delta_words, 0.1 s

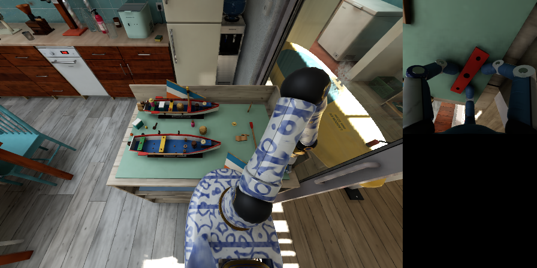R 432 732 280, 0 100 1, 97 0 -23, 46, tips 0 -31 132, 27 15 133, -26 15 132. Base. Head 0 57. Camera 1594, 0 84 55, 100 0 0

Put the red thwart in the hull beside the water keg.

R right 0 close 8t500504500i496498500m504498500 B500500500
